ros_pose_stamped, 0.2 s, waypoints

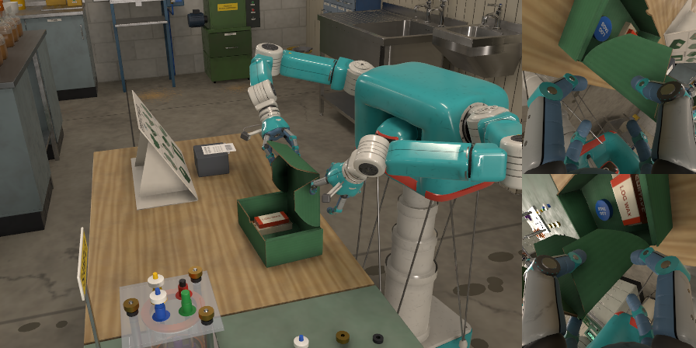R 444 -68 184, 3 70 -71, -94 -22 -25, 71, tips 0 -43 123, 42 0 123, 0 42 123, -42 0 123. L 444 167 183, 3 -70 -72, 94 -22 26, 71, tips 0 42 123, 42 0 123, 0 -42 123, -42 0 123. Base. Camera 1068 1129 777, -38 -82 -43, -90 43 -3
right_pose: {position: {x: 0.4443, y: -0.0677, z: 0.1837}, orientation: {x: -0.752, y: 0.539, z: 0.207, w: 0.318}}
right_gripper: {position: 0.0714}
right_thumb: {thumb_x: 0.0000, thumb_y: -0.0431, thumb_z: 0.1234}
right_index: {index_x: 0.0417, index_y: 0.0000, index_z: 0.1231}
right_middle: {middle_x: 0.0000, middle_y: 0.0417, middle_z: 0.1234}
right_ring: {ring_x: -0.0419, ring_y: 0.0000, ring_z: 0.1233}
left_pose: {position: {x: 0.4445, y: 0.1665, z: 0.1829}, orientation: {x: 0.754, y: 0.538, z: -0.204, w: 0.316}}
left_gripper: {position: 0.0709}
left_thumb: {thumb_x: 0.0000, thumb_y: 0.0425, thumb_z: 0.1235}
left_index: {index_x: 0.0417, index_y: 0.0000, index_z: 0.1231}
left_middle: {middle_x: 0.0000, middle_y: -0.0418, middle_z: 0.1232}
left_ring: {ring_x: -0.0422, ring_y: 0.0000, ring_z: 0.1234}
base: {forward: 0.0000, left: 0.0000, turn_left: 0.000}

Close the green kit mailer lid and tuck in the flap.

right_pose: {position: {x: 0.4441, y: -0.0677, z: 0.1831}, orientation: {x: -0.752, y: 0.539, z: 0.208, w: 0.317}}
right_gripper: {position: 0.0710}
right_thumb: {thumb_x: 0.0000, thumb_y: -0.0424, thumb_z: 0.1235}
right_index: {index_x: 0.0421, index_y: 0.0000, index_z: 0.1231}
right_middle: {middle_x: 0.0000, middle_y: 0.0423, middle_z: 0.1233}
right_ring: {ring_x: -0.0424, ring_y: 0.0000, ring_z: 0.1233}
left_pose: {position: {x: 0.4445, y: 0.1658, z: 0.1832}, orientation: {x: 0.755, y: 0.537, z: -0.204, w: 0.316}}
left_gripper: {position: 0.0706}
left_thumb: {thumb_x: 0.0000, thumb_y: 0.0423, thumb_z: 0.1236}
left_index: {index_x: 0.0415, index_y: 0.0000, index_z: 0.1233}
left_middle: {middle_x: 0.0000, middle_y: -0.0422, middle_z: 0.1232}
left_ring: {ring_x: -0.0421, ring_y: 0.0000, ring_z: 0.1235}
